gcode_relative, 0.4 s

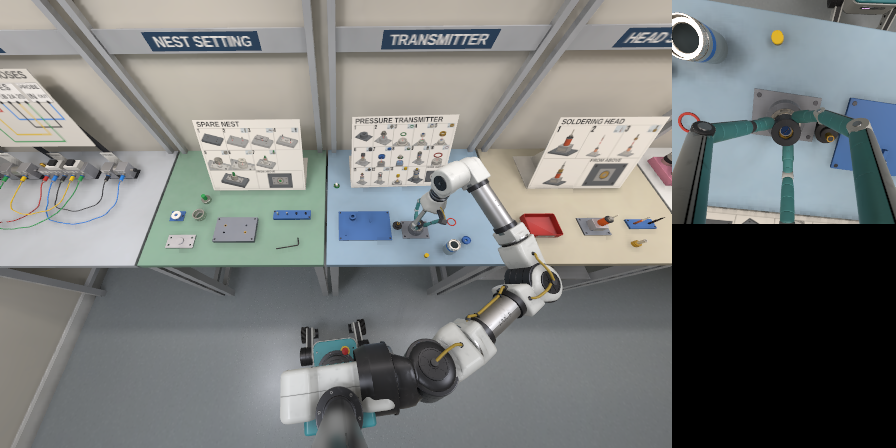R 518 -393 921, 0 0 -100, 47 88 0, 31, tips 0 -20 198, 23 5 199, -16 16 199. Base. Camera 130 -20 1775, 44 -5 -89, -11 -99 -1

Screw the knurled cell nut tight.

G91 G1 X0.4 Y0.9 Z0.0 A-0.1 B0.1 C-19.9 S14.1
M100 (thumb) 1.0 1.2 0.0
M100 (index) -0.6 1.9 -0.2
M100 (middle) -2.7 -5.2 0.0
